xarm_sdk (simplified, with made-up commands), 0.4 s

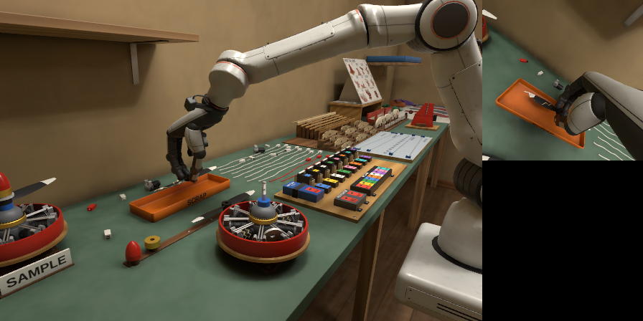R 691 300 58, 0 0 -100, 100 -1 0, 14, tips 21 49 175, 33 82 177, 9 85 177, -15 61 79, -31 59 72. Base. Camera 111 821 334, 59 -76 -29, -79 -62 1
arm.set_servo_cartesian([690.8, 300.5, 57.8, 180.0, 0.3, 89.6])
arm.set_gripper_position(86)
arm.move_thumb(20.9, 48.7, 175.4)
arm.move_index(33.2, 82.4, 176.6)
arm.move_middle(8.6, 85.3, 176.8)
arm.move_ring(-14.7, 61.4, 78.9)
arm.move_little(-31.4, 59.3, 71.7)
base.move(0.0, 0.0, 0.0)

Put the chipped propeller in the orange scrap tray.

arm.set_servo_cartesian([691.1, 303.1, 19.1, 180.1, 0.4, 89.0])
arm.set_gripper_position(0)
arm.move_thumb(22.0, 57.7, 173.4)
arm.move_index(32.2, 78.6, 175.5)
arm.move_middle(8.7, 77.3, 173.8)
arm.move_ring(-14.2, 61.1, 78.8)
arm.move_little(-30.8, 59.6, 72.1)
